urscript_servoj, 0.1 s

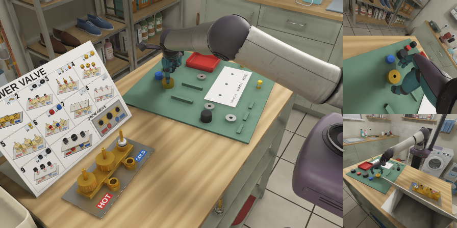R joints -17 70 -47 63 22 35 44, 732 -141 922, -1 0 -100, 57 -82 -1, 67, tips 15 6 124, 24 87 125, 6 87 125, -10 40 66, -21 39 60. Torso joints 743. Base. Camera 115 682 1577, 45 -62 -64, -81 -59 0
servoj([-0.2970, 1.2274, -0.8287, 1.0965, 0.3893, 0.6100, 0.7711])
rq_move(78)
set_thumb([0.015, 0.006, 0.124])
set_index([0.024, 0.087, 0.125])
set_middle([0.006, 0.087, 0.125])
set_ring([-0.010, 0.040, 0.066])
set_little([-0.021, 0.039, 0.060])
set_torso([0.743])
set_base([0.000, 0.000, 0.0000])

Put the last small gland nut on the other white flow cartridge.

servoj([-0.3010, 1.2532, -0.8245, 1.1050, 0.3958, 0.5727, 0.7868])
set_index([0.024, 0.088, 0.125])
set_little([-0.021, 0.039, 0.059])
set_base([0.000, 0.000, -0.0006])
